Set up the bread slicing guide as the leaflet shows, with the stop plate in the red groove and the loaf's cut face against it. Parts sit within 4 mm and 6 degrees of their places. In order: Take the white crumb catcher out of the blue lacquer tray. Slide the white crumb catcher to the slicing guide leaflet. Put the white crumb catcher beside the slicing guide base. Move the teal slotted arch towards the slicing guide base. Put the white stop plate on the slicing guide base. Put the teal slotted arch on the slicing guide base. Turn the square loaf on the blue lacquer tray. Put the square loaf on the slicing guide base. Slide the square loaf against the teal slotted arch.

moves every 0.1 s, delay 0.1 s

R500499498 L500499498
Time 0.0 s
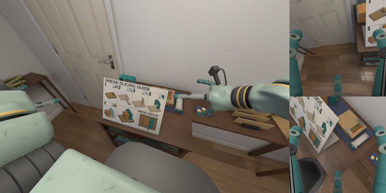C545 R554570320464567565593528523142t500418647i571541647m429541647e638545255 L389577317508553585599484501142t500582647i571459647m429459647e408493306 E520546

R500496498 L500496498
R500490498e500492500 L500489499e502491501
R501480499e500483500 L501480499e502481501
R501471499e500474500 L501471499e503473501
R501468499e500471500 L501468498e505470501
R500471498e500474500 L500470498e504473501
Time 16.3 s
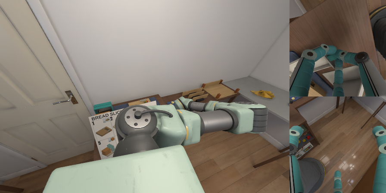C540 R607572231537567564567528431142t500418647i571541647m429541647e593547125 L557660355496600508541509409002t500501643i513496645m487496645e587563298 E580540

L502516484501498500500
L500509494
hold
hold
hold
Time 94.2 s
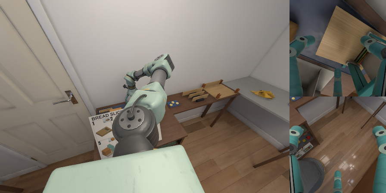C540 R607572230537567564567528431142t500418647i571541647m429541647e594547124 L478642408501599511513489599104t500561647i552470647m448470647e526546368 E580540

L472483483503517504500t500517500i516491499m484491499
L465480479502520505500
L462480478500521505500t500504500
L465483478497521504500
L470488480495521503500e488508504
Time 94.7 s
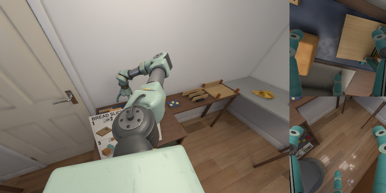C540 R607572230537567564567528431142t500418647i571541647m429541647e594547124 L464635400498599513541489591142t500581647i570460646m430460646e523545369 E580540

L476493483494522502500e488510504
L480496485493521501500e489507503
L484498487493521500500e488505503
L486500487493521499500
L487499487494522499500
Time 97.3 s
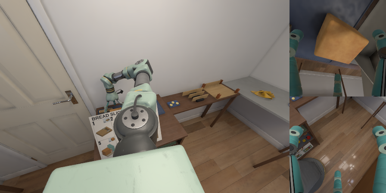C540 R607572230537567564567528431142t500418647i571541647m429541647e594548124 L444641380507597478598488481142t500581647i570460646m430460646e500554373 E580540

L501523493501500500500
L501521493
L501518494
L501516495
L501514496
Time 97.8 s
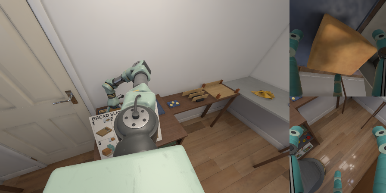C540 R607572230537567564567528431142t500418647i571541647m429541647e594547124 L445651377508597478598488481142t500581647i570460646m430460646e497556373 E580540

L500511496
L500506497
hold
hold
L499499499t500496499i496502500m504502500
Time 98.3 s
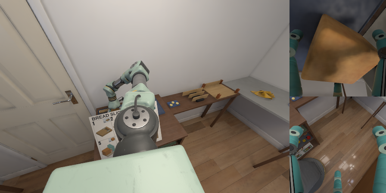C540 R608572230537567564567528431142t500418647i571541647m429541647e594547124 L446656376507597478598488481142t500581647i570460646m430460646e495557373 E580540

Lt500489499i489506500m511506500
Lt500489500i489506500m511506500
Lt500490500i490506500m510506500
Lt500493500i490506500m510506500
Lt500494500i490506500m510506500
Lt500498500i497502500m501500500
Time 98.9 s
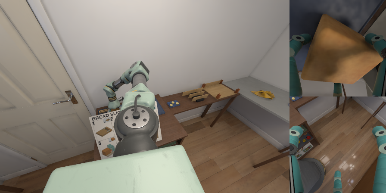C540 R607572230537567564567528431142t500418647i571541647m429541647e594548124 L445656376507597478598488481114t500567647i555468647m444467647e495557373 E580540

Lt500501501i496502501m504503501
Lt500497502i491505501m510506501
Lt500493502i487507501m514509501
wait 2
L500498499
L500494499m511507500
L500489499
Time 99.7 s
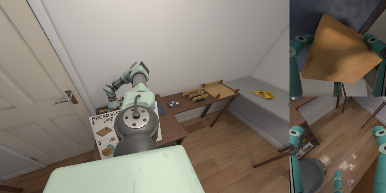C540 R608572230537567564567528431142t500418647i571541647m429541647e594548124 L445656376507597478598489481108t500565648i553470647m447470647e495557373 E580540

L499485499
L499485498
L499488498i490507500
Li491507500m508506501
Li491507500
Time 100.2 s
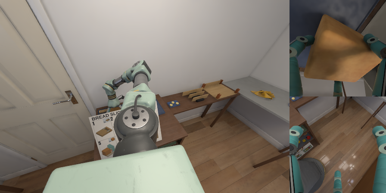C540 R608572230537567564567528431142t500418647i571541647m429541647e594548124 L446651376507597479598489481105t500565648i551471647m449471647e498556373 E580540

hold
hold
L500494500500496500500m507504500
L501489501500491501500i491506500m506504500
L504485503501486502500
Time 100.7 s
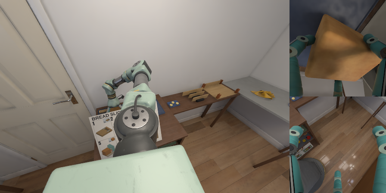C540 R607572230537567564567528431142t500418647i571541647m429541647e594547124 L446651376508597479598489482104t500565648i551472648m450473648e498556373 E580540

L507483505501482502500i492506500
L509482508502479502500
L510483509501478502500m506505500
L511485510501478502500t500487499i487509498m513508498
L512486511501479502500
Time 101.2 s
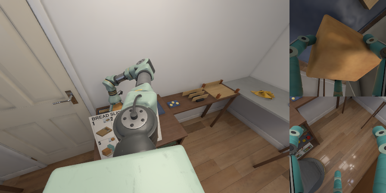C540 R608572230537567564567528431142t500418647i571541647m429541647e594548124 L450643380510598483599492514102t500564648i550474648m450473648e502553373 E580540

L513487512502479501500m512508498
L514488513502479501500i486508499
L515489514502478501500t500490500m511509499
L516491516501478500500
L516492516501479499500
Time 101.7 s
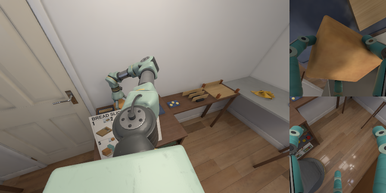C540 R607572230537567564567528431142t500418647i571541647m429541647e594547124 L456639386512599489588494546099t500561647i549474647m451474647e508550372 E580540

L517494517502479499500
L518496518502479499500i487509499m512506500
L518498518502478499500
L517500517501478499500
L517501516501479499500
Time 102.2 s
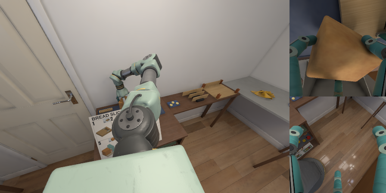C540 R607572230537567564567528431142t500418647i571541647m429541647e594547124 L465638395516599496567492574097t500561647i549475647m452475647e511547372 E580540

L517503515500479498500
L516504514500479498500e506501499
L516505513500478498500
L515505512500478498500
L515506512500479498500
